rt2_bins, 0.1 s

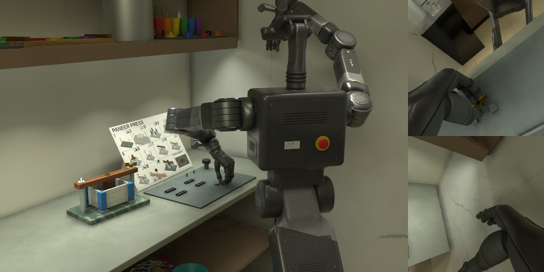R 566 -115 1407, 0 0 -100, 100 0 0, 96, tips 15 -12 123, 21 106 124, 4 106 125, -13 107 122, -28 104 102. L 460 134 843, 0 0 -100, 74 68 0, 8, tips 15 -35 125, 24 -59 126, 6 -58 125, -10 -40 66, -21 -39 60. Base. Camera -1399 559 1515, 96 -18 -24, -18 -98 -1

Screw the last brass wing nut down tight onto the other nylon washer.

0 128 128 128 128 128 128 0 128 128 128 128 128 128 128 128 128 128 128 128 128 128 128 128 128 128 128 128 128 255 128 128 128 128 128 128 128 128 128 128 128 128 128 128 128 128 128 128
